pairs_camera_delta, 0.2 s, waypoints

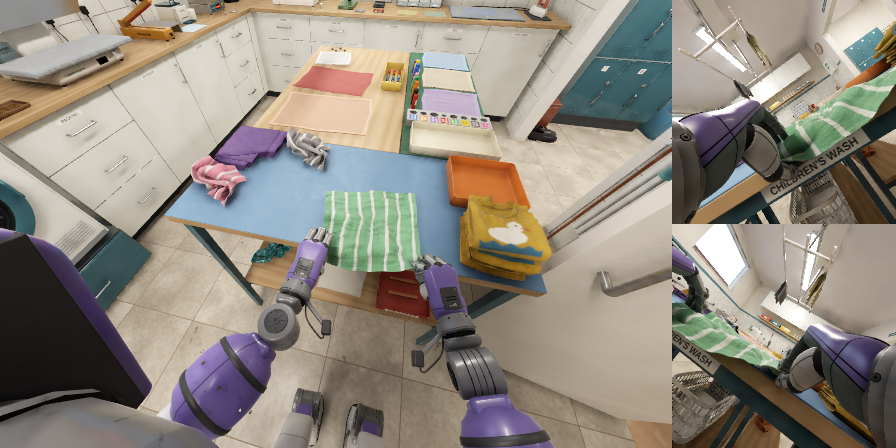R 192 99 532, -7 -23 97, -7 -97 -24, 0, tips 14 38 125, 22 48 125, 4 49 126, -13 47 122. L -26 61 576, 22 -17 96, -20 96 22, 42, tips 15 -18 124, 21 -75 125, 4 -75 125, -13 -76 122. Base. Camera 500, 0 -60 -80

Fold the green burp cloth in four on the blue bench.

R: position x=+0 y=+0 z=+0 thumb thumb_x=+2 thumb_y=+10 thumb_z=-3 index index_x=-1 index_y=-6 index_z=-2 middle middle_x=+0 middle_y=-3 middle_z=-2 ring ring_x=+0 ring_y=+0 ring_z=+0 | L: position x=-2 y=+2 z=-4 grip=-11 thumb thumb_x=+0 thumb_y=-6 thumb_z=-1 index index_x=+0 index_y=+3 index_z=+0 middle middle_x=+0 middle_y=+2 middle_z=+0 ring ring_x=+0 ring_y=+4 ring_z=+0 | base forward=+1 left=+0 turn_left=+0.0
